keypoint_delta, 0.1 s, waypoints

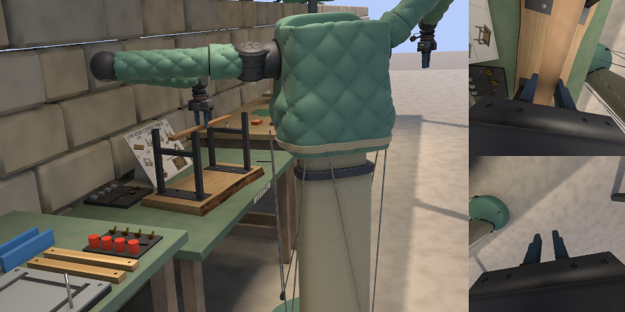R 951 268 2448, 0 100 0, 71 0 71, 22. L -177 457 2192, 0 100 0, 87 0 -50, 35. Base. Camera 1491, -2 27 96, 100 6 0

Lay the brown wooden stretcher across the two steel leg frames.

R501501500498499501499499501 L500504497470500517530500482 B500500500
